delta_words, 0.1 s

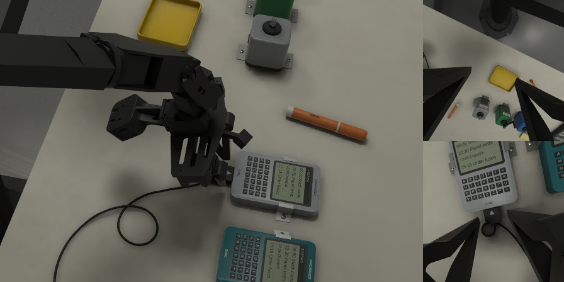R 72 649 409, 34 94 -2, -14 3 -99, 42. L -87 475 636, -3 100 -2, 0 2 100, 66. Camera 1448, 8 82 57, 100 -9 0

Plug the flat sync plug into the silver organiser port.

R left 6 up 13 near 2 tipaway 0 L right 0 tipaway 0
